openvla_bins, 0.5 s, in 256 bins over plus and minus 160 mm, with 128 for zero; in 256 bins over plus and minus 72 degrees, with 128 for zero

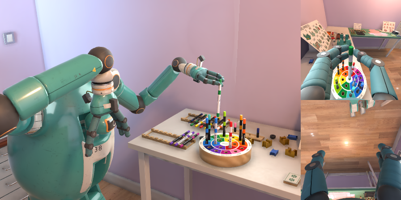R -122 117 987, 4 94 33, 60 -29 75, 126, tips 0 -75 146, 12 74 147, -12 74 147. L 296 -76 1495, 68 39 -62, -72 21 -66, 8, tips 0 13 146, 12 -12 146, -12 -12 147. Base. Camera 764, -5 -94 -33

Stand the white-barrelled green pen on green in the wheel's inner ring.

128 128 128 128 128 128 255 128 128 128 128 128 128 128 128 128 134 198 149 130 130 123 0 128 128 128 128 128 128 128 128 128 128 128 128
